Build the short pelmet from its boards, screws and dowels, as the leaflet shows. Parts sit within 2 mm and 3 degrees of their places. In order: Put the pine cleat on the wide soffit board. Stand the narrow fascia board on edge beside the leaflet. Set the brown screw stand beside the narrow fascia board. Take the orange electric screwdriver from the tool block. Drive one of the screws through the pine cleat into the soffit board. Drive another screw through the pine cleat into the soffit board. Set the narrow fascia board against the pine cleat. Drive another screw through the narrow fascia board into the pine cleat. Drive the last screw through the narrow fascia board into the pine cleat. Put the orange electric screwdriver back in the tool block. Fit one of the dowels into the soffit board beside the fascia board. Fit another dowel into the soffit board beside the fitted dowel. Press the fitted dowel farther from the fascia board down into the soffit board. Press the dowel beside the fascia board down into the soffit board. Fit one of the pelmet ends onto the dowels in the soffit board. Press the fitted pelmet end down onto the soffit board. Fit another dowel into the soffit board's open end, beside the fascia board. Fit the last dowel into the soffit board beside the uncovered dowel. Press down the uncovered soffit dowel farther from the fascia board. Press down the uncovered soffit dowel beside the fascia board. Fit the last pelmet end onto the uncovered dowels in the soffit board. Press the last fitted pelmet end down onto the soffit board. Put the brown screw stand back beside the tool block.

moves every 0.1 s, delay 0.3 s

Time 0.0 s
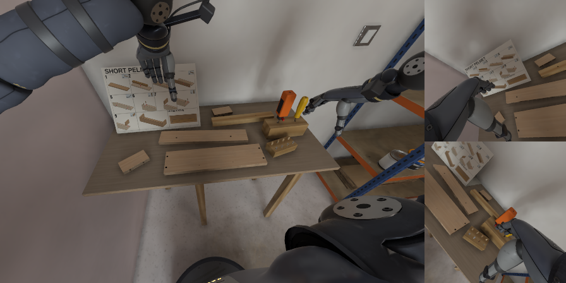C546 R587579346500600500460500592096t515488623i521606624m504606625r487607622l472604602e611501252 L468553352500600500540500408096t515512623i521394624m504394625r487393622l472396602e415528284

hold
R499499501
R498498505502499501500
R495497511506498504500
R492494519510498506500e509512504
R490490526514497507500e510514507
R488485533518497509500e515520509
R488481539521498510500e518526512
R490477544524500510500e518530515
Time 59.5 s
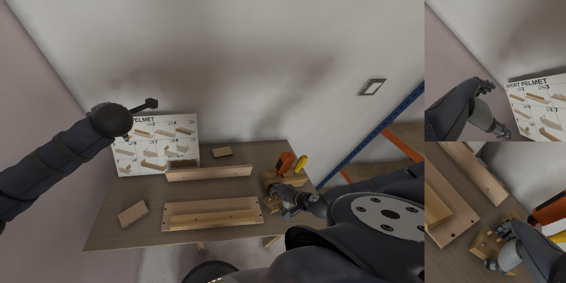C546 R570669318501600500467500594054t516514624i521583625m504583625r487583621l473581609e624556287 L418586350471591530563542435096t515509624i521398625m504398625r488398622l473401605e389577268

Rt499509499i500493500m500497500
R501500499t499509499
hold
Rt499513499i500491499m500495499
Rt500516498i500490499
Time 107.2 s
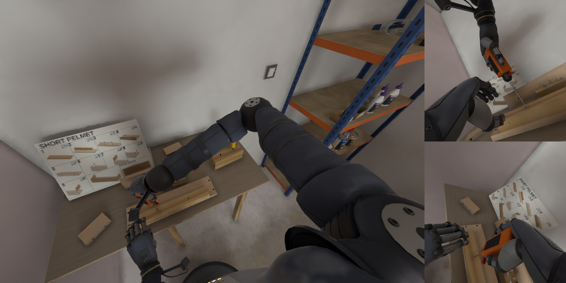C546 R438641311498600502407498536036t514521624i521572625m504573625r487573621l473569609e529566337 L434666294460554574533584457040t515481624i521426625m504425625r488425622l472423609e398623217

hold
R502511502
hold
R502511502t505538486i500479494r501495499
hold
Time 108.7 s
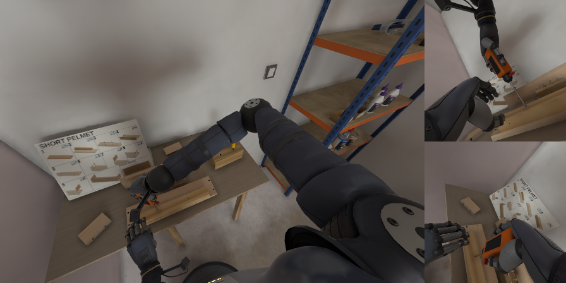C546 R438642311498600502406497535036t509522623i522570625m505574625r488575622l473569609e529566337 L434666294460554574533584457040t515481624i521426625m504425625r488425622l472423609e398623217

hold
hold
R502512503
hold
hold
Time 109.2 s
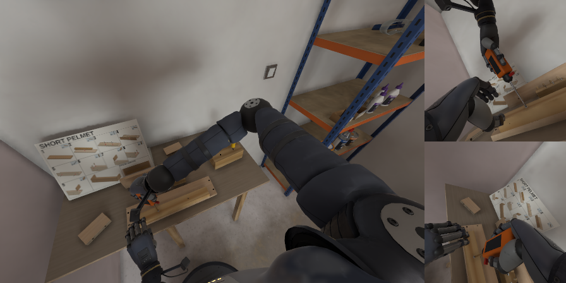C546 R437642311498600502406497535036t509522623i522570625m505574625r488575622l473569609e529566337 L434666294460554574533584457040t515481624i521426625m504425625r488425622l472423609e398623217

hold
hold
Rt510537487i498482494r500495499
hold
R503513503
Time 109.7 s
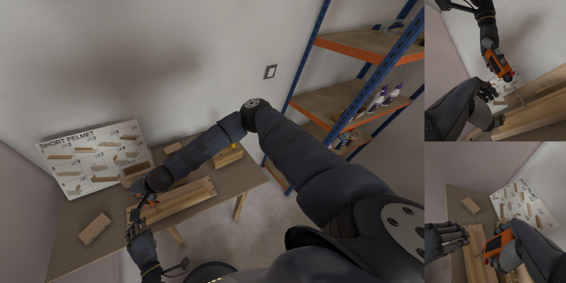C546 R437642311498600502406497535035t508521623i522570625m505574625r488576622l473569609e529566337 L434666294460554574533584457040t515481624i521426625m504425625r488425622l472423609e398623217

Rt511538487
R503513503t512539486i498482494
hold
hold
hold
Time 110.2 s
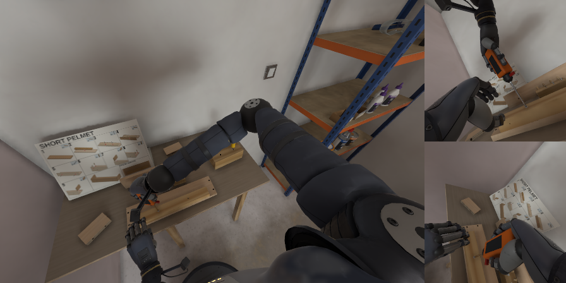C546 R437642311497600502406497535035t506521623i522569625m505574625r487576621l473569609e529566337 L434666294460554574533584457040t515481624i521426625m504425625r488425622l472423609e398623217

hold
hold
hold
hold
hold
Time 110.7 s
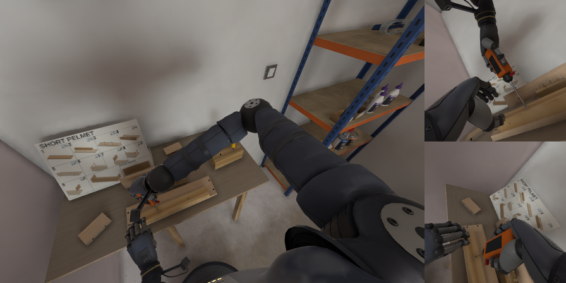C546 R437642311497600502406497535035t506521623i521569625m505574625r487576621l473569609e529566337 L434666294460554574533584457040t515481624i521426625m504425625r488425622l472423609e398623217

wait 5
R503509503
R503505503
R502501503e500499500
R502497502e500494501
R501490501e499491501
R500484500t507539485i499479494m500486496e499489501
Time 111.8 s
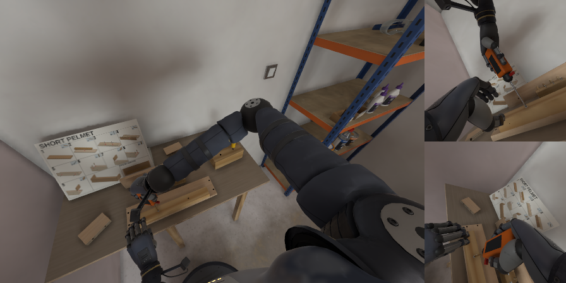C546 R438642310498600501407498536036t508521623i521570625m505574625r487575621l473569609e530566336 L434666294460554574534584457040t515481624i521426625m504425625r488425622l472423609e399622216

R500481500e500488501
R500482500e503487502
R500488500t505539485i499478493r501495499e501491501
Re499496500
Rt505538486m500487496
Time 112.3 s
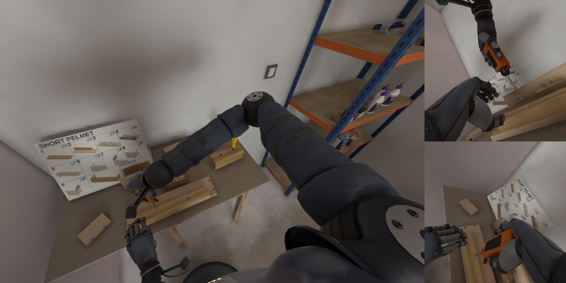C546 R439635311498600502407498537036t510522623i521571625m504574625r487575621l473569609e530560337 L434666294460554574534584457040t515481624i521426625m504425625r488425622l472423609e399622216

Rt505537487i500479494
hold
Rt504536487i500480494
R500499499
Rt503535488r501496499
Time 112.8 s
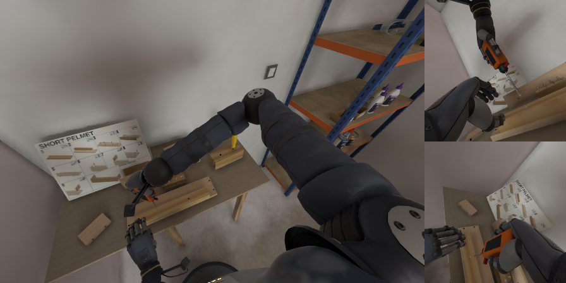C546 R439634311499600502407498537036t509522623i522571625m504574625r487575621l473569609e530559337 L434666294460554574534584457040t515481624i521426625m504425625r488425622l472423609e399622216

hold
hold
R502498510
R504498522t503535489i498481495
R506497535
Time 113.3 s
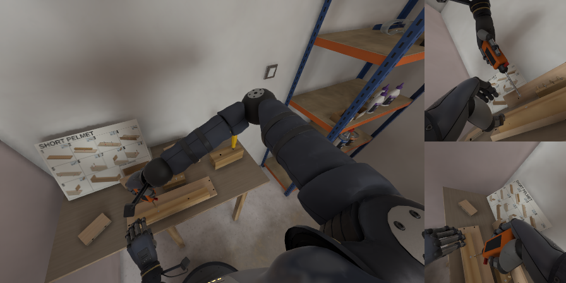C546 R438634311499600502407498537036t508521623i522571625m504574625r487575621l473569609e530559337 L434666294460554574534584457040t515481624i521426625m504425625r488425622l472423609e399623216

R508496543499499500500e516488503
R508495548t503534489i499482495m500488497e516486504
R508495549500500499500t502533489e513486502 Le500500501
R508498547t502532490i500483495e510491501
R507501542500500500500t502531490e506495500
